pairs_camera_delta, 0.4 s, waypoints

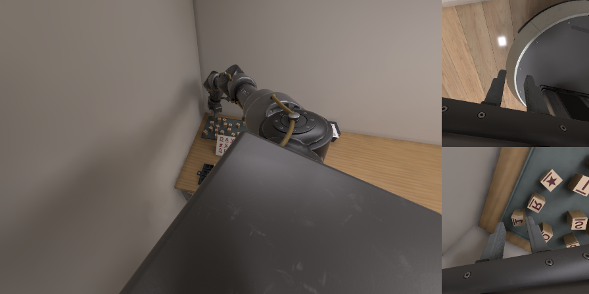R -46 -225 1005, -9 45 89, 43 82 -37, 33. L -154 882 699, 0 61 79, 53 -67 52, 30. Base. Head -58 53. Camera 1571, 0 -61 -80

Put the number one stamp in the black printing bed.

R: position x=+0 y=+14 z=+20 rotation rx=-0.1 ry=+0.0 rz=+0.0 grip=-24 | L: position x=+0 y=+0 z=+0 | base forward=+0 left=+0 turn_left=+0.0
